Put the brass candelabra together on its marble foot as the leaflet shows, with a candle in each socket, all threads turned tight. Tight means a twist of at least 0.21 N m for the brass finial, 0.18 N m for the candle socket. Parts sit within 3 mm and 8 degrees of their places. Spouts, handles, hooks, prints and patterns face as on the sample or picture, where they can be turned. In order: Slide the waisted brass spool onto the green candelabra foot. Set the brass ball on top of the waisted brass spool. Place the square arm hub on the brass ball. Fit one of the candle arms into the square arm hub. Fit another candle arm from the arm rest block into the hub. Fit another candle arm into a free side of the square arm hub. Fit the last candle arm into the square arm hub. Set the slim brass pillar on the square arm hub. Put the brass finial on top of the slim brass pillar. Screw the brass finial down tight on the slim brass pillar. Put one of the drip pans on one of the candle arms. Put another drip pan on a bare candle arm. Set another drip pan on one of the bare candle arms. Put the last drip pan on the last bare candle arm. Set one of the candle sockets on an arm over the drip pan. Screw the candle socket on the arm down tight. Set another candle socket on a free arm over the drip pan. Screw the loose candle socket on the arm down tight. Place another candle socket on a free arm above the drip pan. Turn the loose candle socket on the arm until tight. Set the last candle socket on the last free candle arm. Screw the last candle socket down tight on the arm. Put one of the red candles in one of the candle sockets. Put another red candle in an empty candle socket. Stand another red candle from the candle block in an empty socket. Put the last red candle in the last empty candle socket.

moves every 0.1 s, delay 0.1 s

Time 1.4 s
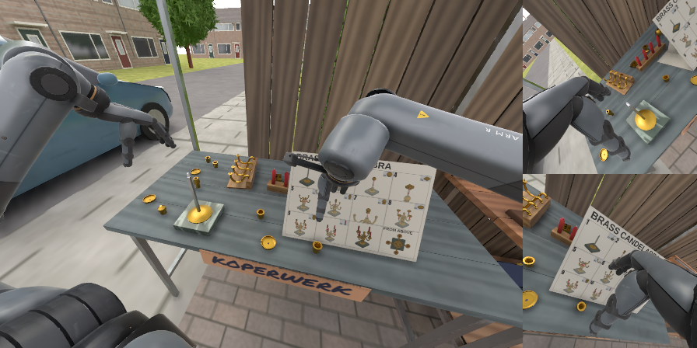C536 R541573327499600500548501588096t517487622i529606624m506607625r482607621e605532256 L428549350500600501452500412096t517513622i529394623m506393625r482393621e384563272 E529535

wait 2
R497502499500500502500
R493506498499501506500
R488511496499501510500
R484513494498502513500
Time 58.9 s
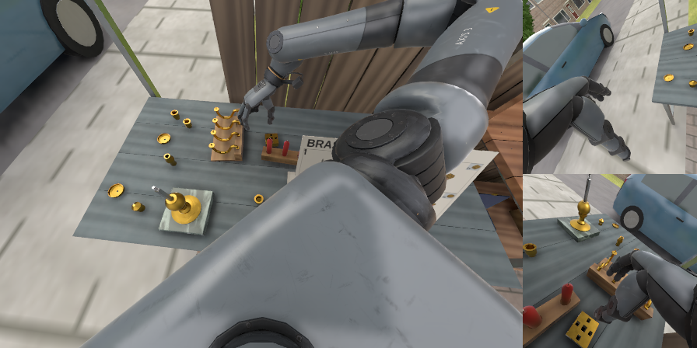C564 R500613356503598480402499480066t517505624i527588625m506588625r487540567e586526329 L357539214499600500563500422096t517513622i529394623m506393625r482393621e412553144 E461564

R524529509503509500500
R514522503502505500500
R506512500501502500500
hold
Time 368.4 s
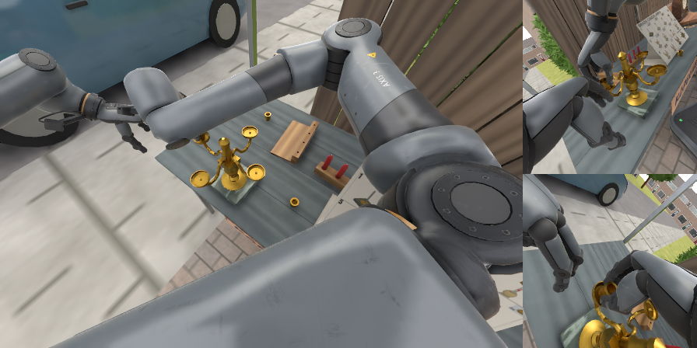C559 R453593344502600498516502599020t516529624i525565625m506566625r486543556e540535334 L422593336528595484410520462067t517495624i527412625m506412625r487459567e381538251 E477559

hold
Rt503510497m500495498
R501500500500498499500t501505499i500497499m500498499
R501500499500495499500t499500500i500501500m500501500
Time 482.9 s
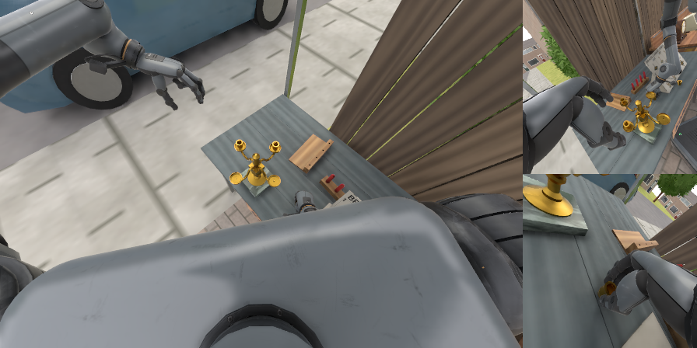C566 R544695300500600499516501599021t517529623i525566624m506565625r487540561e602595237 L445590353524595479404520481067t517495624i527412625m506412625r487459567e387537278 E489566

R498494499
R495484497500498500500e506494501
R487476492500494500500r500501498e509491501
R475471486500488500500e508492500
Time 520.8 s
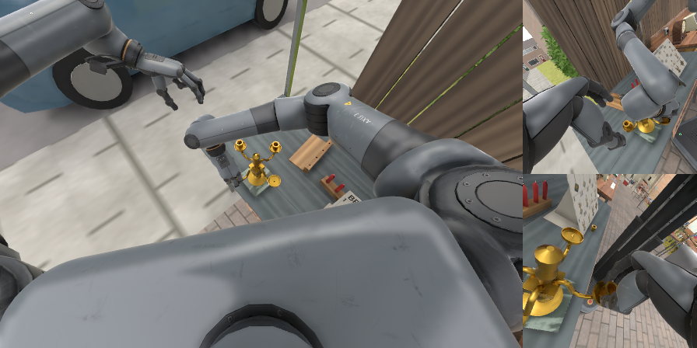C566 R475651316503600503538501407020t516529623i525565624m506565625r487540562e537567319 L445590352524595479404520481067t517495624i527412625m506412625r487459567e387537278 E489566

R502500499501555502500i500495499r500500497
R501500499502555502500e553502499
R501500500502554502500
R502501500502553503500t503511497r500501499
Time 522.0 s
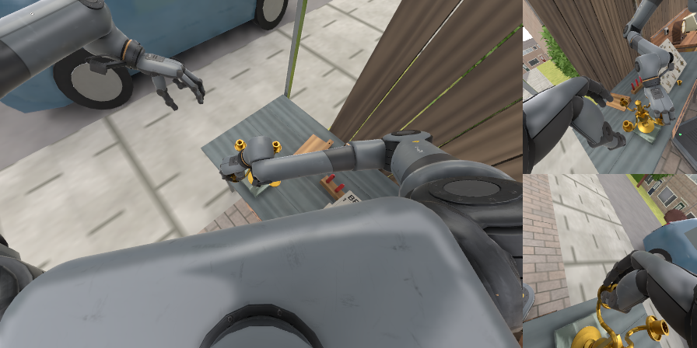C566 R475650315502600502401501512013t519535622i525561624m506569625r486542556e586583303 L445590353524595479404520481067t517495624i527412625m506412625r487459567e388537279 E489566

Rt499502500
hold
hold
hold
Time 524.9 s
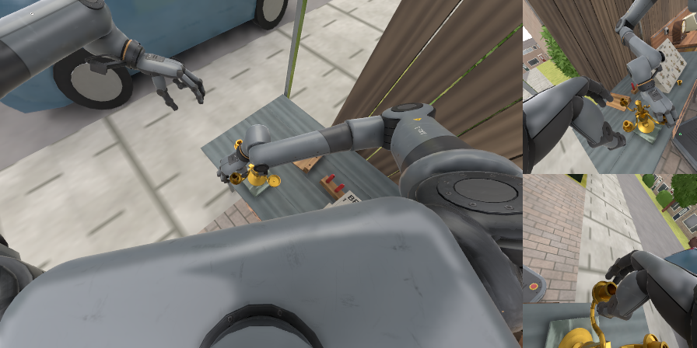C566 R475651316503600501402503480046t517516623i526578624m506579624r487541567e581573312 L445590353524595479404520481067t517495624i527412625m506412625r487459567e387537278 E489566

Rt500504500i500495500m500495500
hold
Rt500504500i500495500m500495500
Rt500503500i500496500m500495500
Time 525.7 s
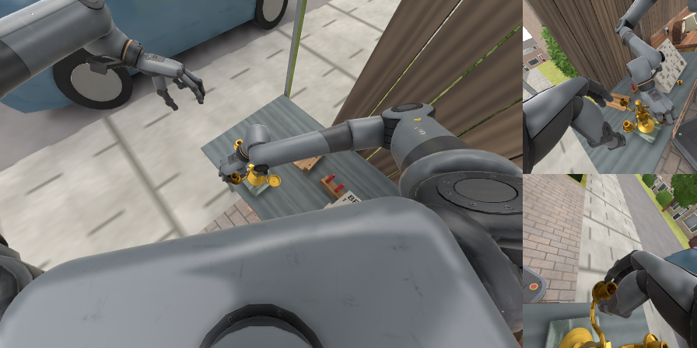C566 R475651316503600501402503480032t517522623i526570624m506569624r487541567e581573312 L445591352524595479404520481067t517495624i527412625m506412625r487459567e387537278 E489566

Rt500504500i500496500m500495500
Rt500504500i500496500m500498500
Rt500504500i500496500m500501500
Rt499500500i500499500m500499500
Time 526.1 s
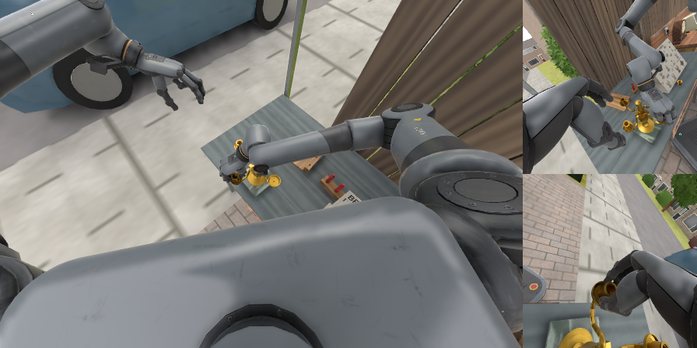C566 R475651316503600501402503480023t517526623i525566625m506565625r487541567e581573312 L445591352524595479404520481067t517495624i527412625m506412625r487459567e387537278 E489566

Rt501511497i500495498m500493497r500500499
Rt502522493i499489496m500488495r500500497
hold
Rt502521493i499489497m500489496r500500497
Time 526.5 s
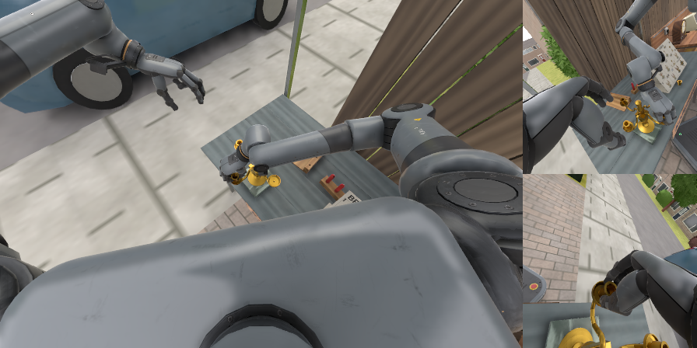C566 R475651316503600501402503480019t517528623i525564624m506564624r487541565e581573312 L445591352524595479404520481067t517495624i527412625m506412625r487459567e387537278 E489566

Rr500500497
hold
Rr500500497
hold
Rr500500497
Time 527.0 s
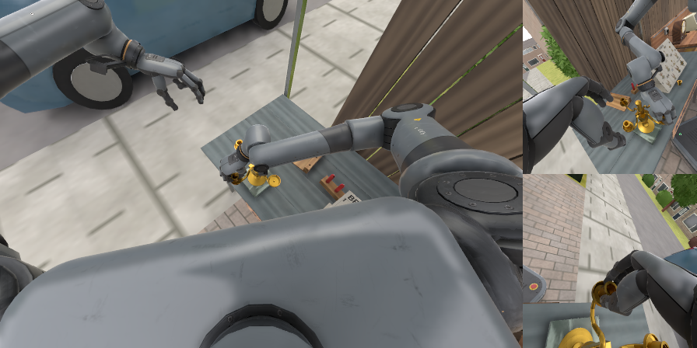C566 R475651316503600501402503480019t517529623i525564624m506564624r487541560e581573312 L445591352524595479404520481067t517495624i527412625m506412625r487459567e387537278 E489566

R500500500500509500500
R500500499501523500500
R501500498501533500500t504522493i499488496r500501499
R501499498501537501500t506525492i499487496m500487495r500501499
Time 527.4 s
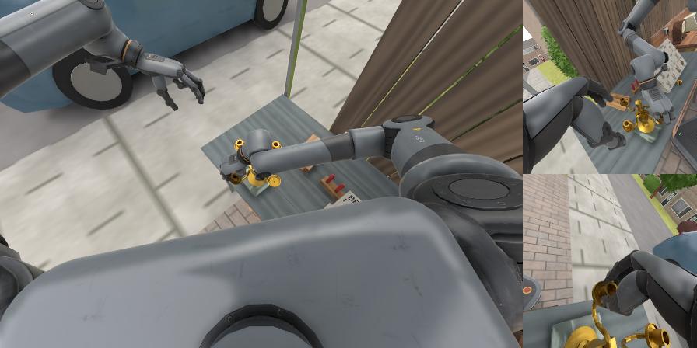C566 R475651316503600501400503502019t514529623i525564624m506564624r487541558e583577308 L445591352524595479404520481067t517495624i527412625m506412625r487459567e387537278 E489566

R501499500501530502500t508528489i499486495m500484493r500501499
R501500500501516501500t508529489i499486495r500501499
Rt509530488r500501499
Rt510529489
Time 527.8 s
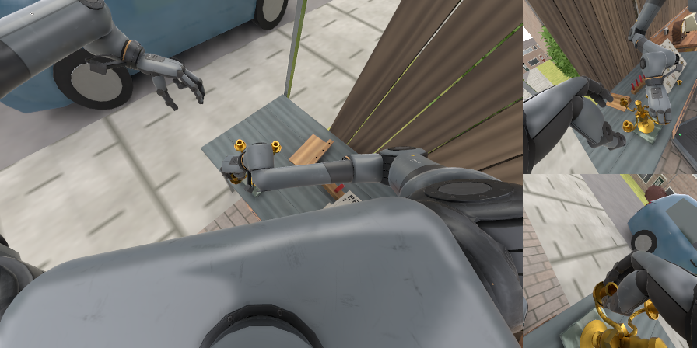C566 R475651316502600501406501535018t513529623i525562624m506565625r487542557e586590296 L445590353524595479404520481067t517495624i527412625m506412625r487459567e387537278 E489566

R502500500
hold
R502501499500506499500
R501501499501515500500t511530488m500483493
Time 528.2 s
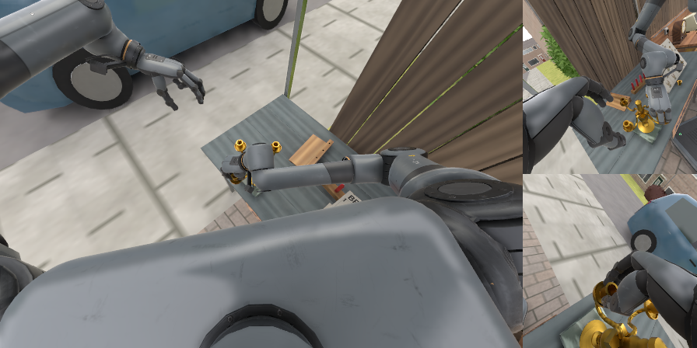C566 R475650316502600501407501535018t513529623i525562624m506565625r486543556e586590296 L445591352524595479404520481067t517495624i527412625m506412625r487459567e387537278 E489566

R501501500501517500500
hold
hold
hold
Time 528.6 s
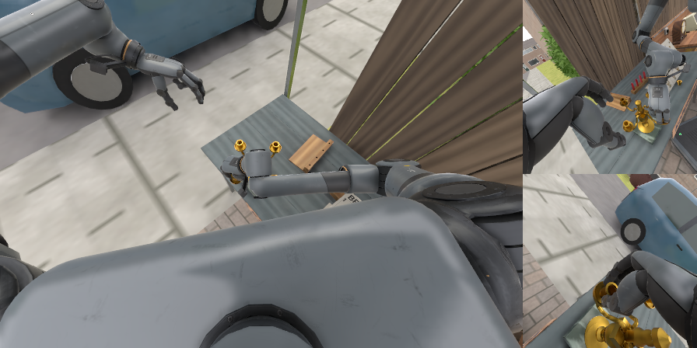C566 R475651316502600501413501550018t514529623i525562624m506565625r486543556e585595291 L445591353524595479404520481067t517495624i527412625m506412625r487459567e388537278 E489566

hold
hold
R502501499500509499500t511529488
R502501499500516500500
R502501499500512500500
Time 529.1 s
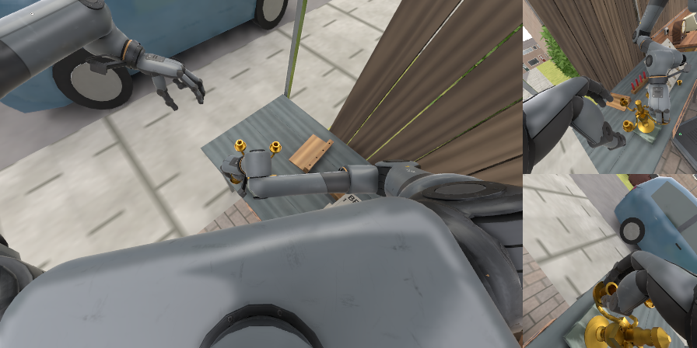C566 R475651316502600501416501554018t515529623i525562624m506565625r486543556e584596289 L445591352524595479404520481067t517495624i527412625m506412625r487459567e387537278 E489566

hold
hold
Rt504527489m500482492
Rt503521493i499491497m500486494
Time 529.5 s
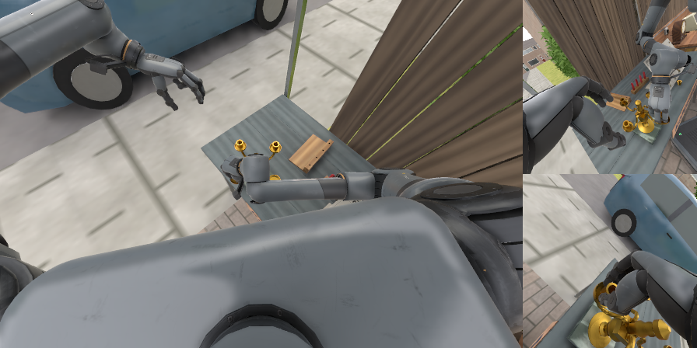C566 R475651316502600502421500562016t520530622i525561624m506565625r486543556e583598287 L445591353524595479404520481067t517495624i527412625m506412625r487459567e388537278 E489566

Rt501507498i500497499m500495498
Rt500499500i500501500m500501500
Rt500499500i500501500m500501500
Rt500499500i500502500m500501500
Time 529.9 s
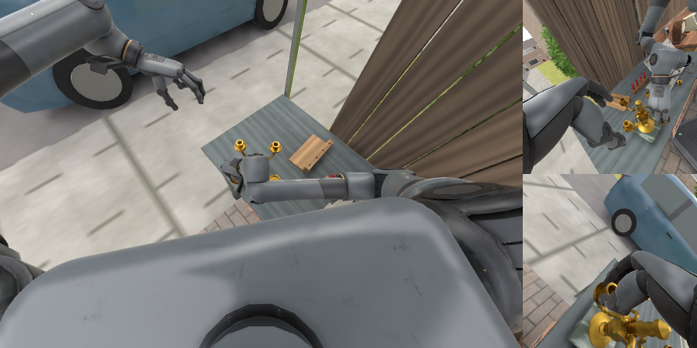C566 R475651316502600501421500562019t520529623i525562624m506566625r486543556e583598287 L445591353524595479404520481067t517495624i527412625m506412625r487459567e388537278 E489566

Rt500498500i500502500m500502500
Rt500495500i501505500m500506500r500499502
Rt498487500i501513500m500510499r500499505
Rt497487500i501516500m500509499r500498506
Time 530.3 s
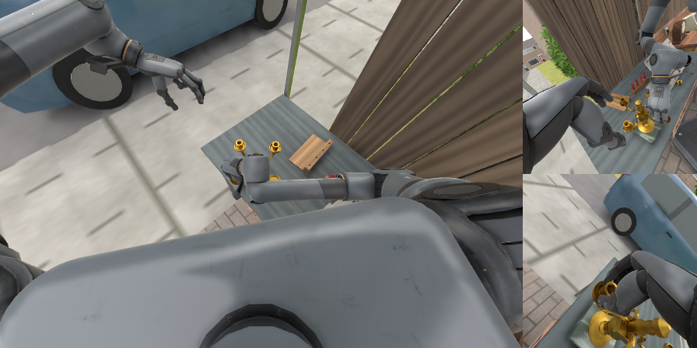C566 R475651316502600501422501562025t520526623i525566624m506569625r486542557e583598286 L445591352524595479404520481067t517495624i527412625m506412625r487459567e387537278 E489566

Rt498492501i501510501m500506500r500498506
Ri500502500r500499505
Rt499500500i500498500r500500504
Rt499501500
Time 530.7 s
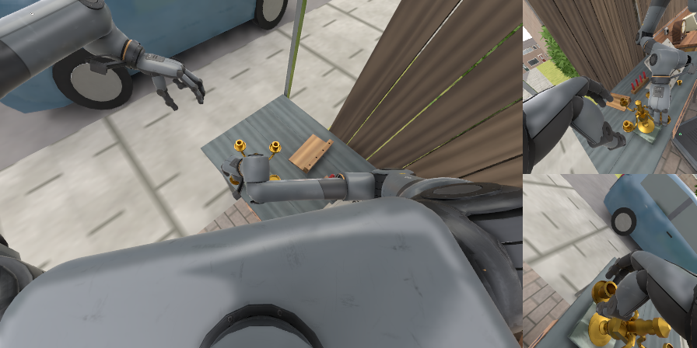C566 R476651316502600501422501562048t518514624i527580625m506578625r487540564e583598286 L445591352524595479404520481067t517495624i527412625m506412625r487459567e387537278 E489566

hold
hold
R499489500
R500479498500501500500
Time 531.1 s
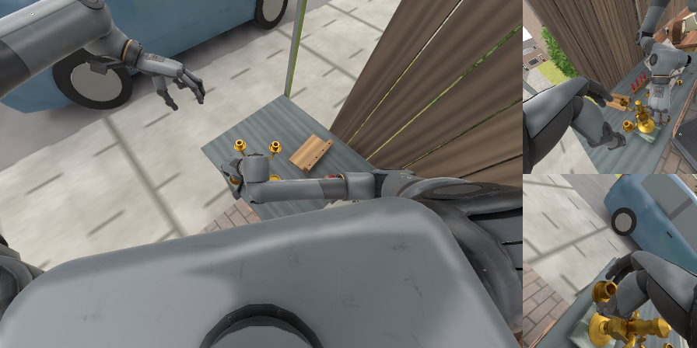C566 R476651316502600501422501562047t517515624i526578624m506579625r487540566e583598286 L445591352524595479404520481067t517495624i527412625m506412625r487459567e387537278 E489566

R507478493500504500500
R516485487500508500500e512499490
R528497477500511500500e522500477
R538508468500512500500e530500464
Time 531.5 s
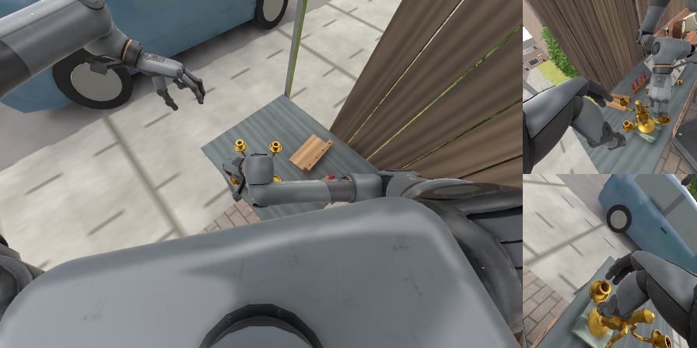C566 R480643312502600501427501568047t517515624i526578624m506579625r487540566e586598285 L445591352524595479404520481067t517495624i527412625m506412625r487459567e388537278 E489566

R542514464500512500500e534496458
R542516464500512500500e534491458
R542516465499511501500
R542517465499511500500
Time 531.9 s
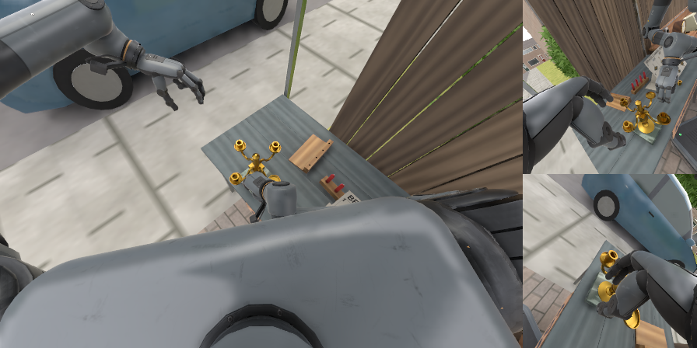C566 R497649297502600501441500580047t517515624i526578624m506579625r487540566e599596269 L445591353524595479404520481067t517495624i527412625m506412625r487459567e387537278 E489566

R541518465500511500500
R541518465500510500500
R541518465500510500500e523473472
R541519466500510500500e519472477
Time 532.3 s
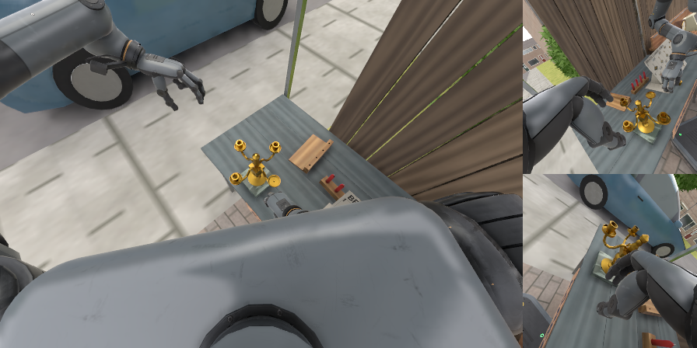C566 R515656282501600500454500589047t517515624i526578624m506579625r487540566e612587251 L445591352524595479404520481067t517495624i527412625m506412625r487459567e387537278 E489566

R541520466500510500500e516473479
R541520466500511500500
R541520466499511500500
R540521466499510500500
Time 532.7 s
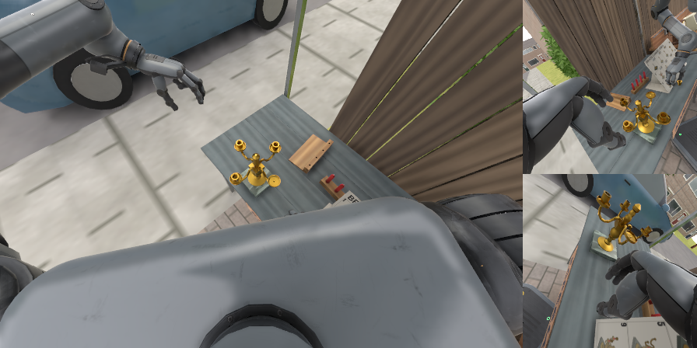C566 R533664267501600500469500595047t517515624i526578624m506579625r487540566e619575242 L445591352524595479404520481067t517495624i527412625m506412625r487459567e387537278 E489566

R540522467500511500500
R540523468500511500500
R538525469500512501500e500497493
R535527471500512501500e498502492
